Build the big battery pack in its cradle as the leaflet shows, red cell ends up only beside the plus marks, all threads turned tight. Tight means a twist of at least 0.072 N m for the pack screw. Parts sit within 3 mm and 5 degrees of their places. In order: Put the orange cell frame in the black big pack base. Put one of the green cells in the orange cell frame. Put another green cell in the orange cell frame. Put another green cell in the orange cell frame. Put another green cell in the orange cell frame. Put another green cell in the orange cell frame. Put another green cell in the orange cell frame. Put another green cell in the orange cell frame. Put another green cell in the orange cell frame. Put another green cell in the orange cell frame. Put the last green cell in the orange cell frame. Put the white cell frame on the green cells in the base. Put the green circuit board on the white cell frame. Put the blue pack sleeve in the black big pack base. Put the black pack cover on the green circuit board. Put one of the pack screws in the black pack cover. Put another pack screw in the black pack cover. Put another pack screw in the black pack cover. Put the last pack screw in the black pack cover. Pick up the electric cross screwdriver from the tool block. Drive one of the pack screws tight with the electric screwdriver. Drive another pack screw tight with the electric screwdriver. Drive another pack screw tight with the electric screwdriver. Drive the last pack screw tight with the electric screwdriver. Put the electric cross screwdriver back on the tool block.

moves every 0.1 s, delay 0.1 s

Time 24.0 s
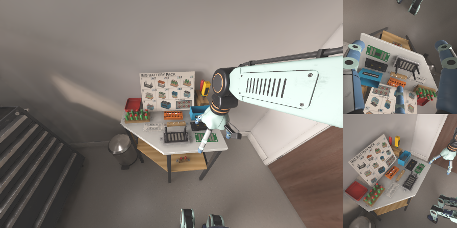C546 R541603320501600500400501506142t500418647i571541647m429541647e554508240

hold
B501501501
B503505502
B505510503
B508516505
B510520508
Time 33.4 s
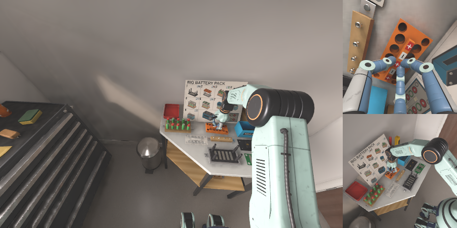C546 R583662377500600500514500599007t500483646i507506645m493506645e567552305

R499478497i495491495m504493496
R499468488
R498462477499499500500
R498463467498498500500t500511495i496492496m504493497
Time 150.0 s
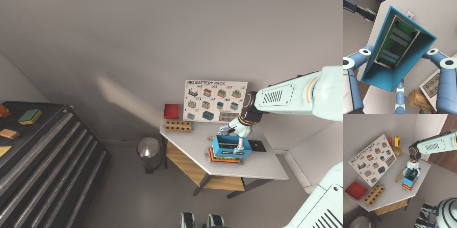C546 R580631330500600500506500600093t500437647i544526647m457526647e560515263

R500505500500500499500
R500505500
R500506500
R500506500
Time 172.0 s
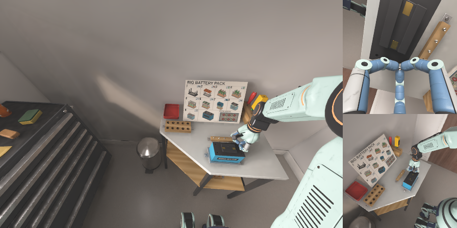C546 R596644330500600500520500598006t500489632i509505632m490505632e568521273

R500503500
R500503500
R500502500i499499500
R500502500
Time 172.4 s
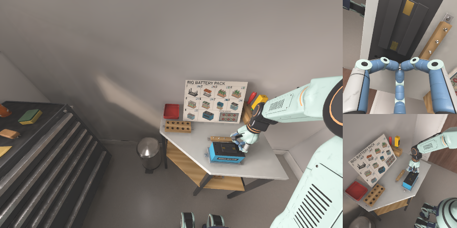C546 R596645330500600500520500598006t500489632i509505632m490505632e568522274

R500502500
hold
R500501500
hold
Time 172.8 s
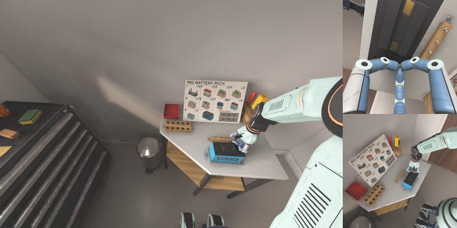C546 R596646330500600500520500598006t500489632i510505633m490505632e568522274

hold
Ri498499499
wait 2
Ri499500500m501499500
R500501500t500501500i500499500m501500500
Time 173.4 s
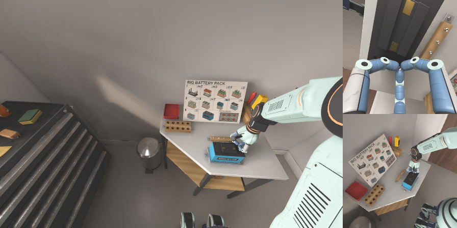C546 R596646330500600500520500598006t500489632i510505633m490505632e568522274

Rt500498500i502501500m498501500
hold
hold
hold
Rt500499500
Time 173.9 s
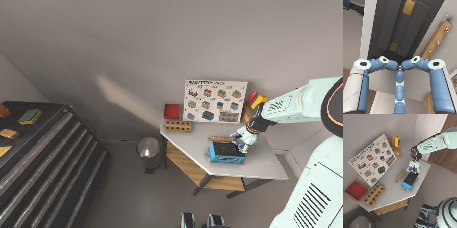C546 R596646330500600500520500598010t500487632i512506633m488506632e568522274

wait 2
R499489501
R497480503t500498500i502501499m498501500
R488479512500498500500
R478484522500496500500i502501500
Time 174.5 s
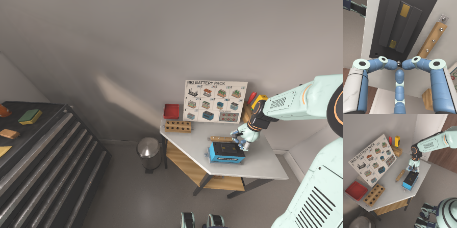C546 R593639333500600500519500598013t500485632i513507632m487507632e566520272

R471497530500495500500
R468511533500494501500
R469523531500494501500
R472531529500495500500
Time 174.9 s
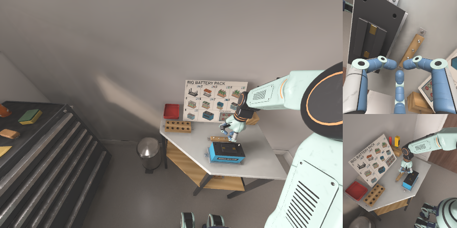C546 R580643346500600499511501599015t500485632i514507632m487507632e563525281

R477535523501496500500
R483536517
R491529509501499501500
R497520503
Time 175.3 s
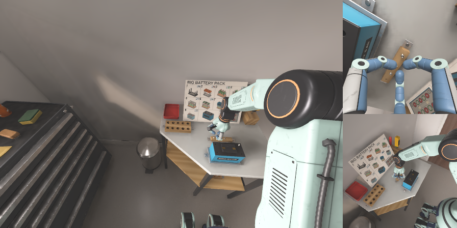C546 R572657354500600499507501600015t500485632i514507632m487507632e562534292

R499510500
hold
hold
hold
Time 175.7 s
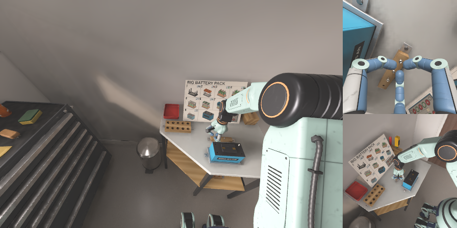C546 R572660354500600500507500600015t500485632i514507632m487507632e562536293

R501506501
R501511502
R501514502
R500513501
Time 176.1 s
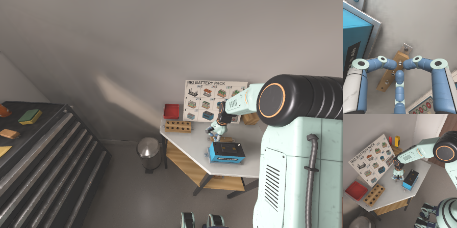C546 R572664355500600500507500600015t500485632i514507632m487507632e562538295

R500510500
R500506500
R500503500
Rt500505501i496498501m504498501
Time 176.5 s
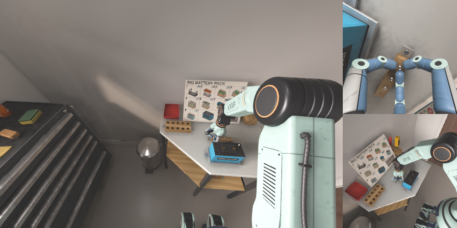C546 R572666355500600500507500600015t500485632i514507632m487507632e562539297

hold
hold
Rt500504500i496498500m504498500
Rt500500499i498500499m501500499
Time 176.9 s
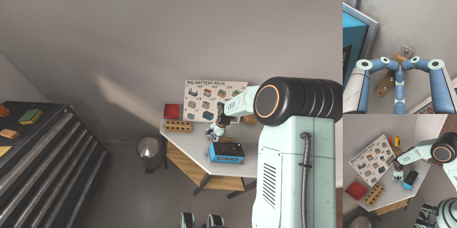C546 R572666355500600500507500600006t500490633i510506633m490505633e562539297

Rt500501499i497499498m502499498
Ri498499498
hold
hold
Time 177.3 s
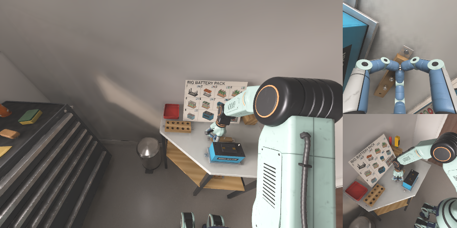C546 R572666355500600500507500600005t500490632i510505632m490505632e562539297

hold
R500498499
R500493499
R500484500m501499500
R500475499
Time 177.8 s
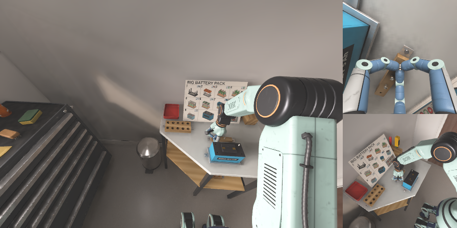C546 R572664355500600500507500600006t500490632i510505632m490505632e562537295

R499464496500499500500
R496458490500498500500i499499500m502499499
R492461477500496500500
R488469466499494500500
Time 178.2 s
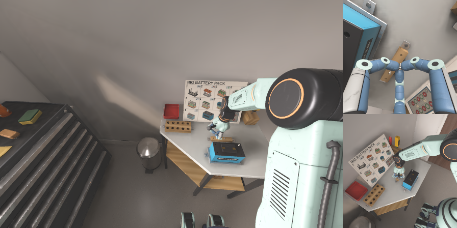C546 R571648351500600501504499600006t500490632i510505632m490505632e560527283

R486479461499493500500
R486489462499493500500
R490498472499495500500
R494504483499497500500
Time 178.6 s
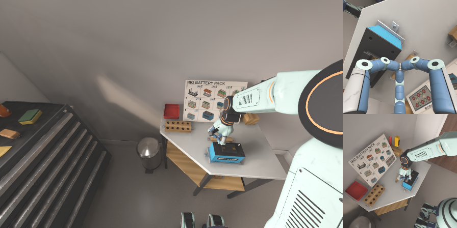C546 R565640335500600501494499600006t500490632i510505633m490505632e557518271

hold
R499501499
hold
hold
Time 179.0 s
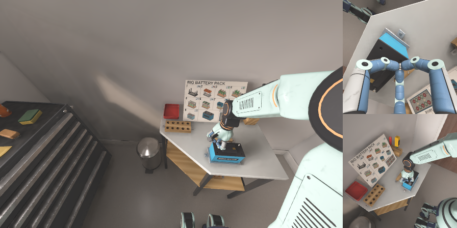C546 R564641332500600500493500600006t500490632i510505633m490505632e557518270

hold
R501502501
R500503502
R500504501
R500505500
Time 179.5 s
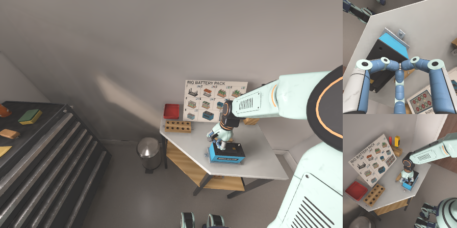C546 R564642333500600500493500600006t500490632i510505633m490505632e557519271

R500505500
R500504500
R500503500
R500502500
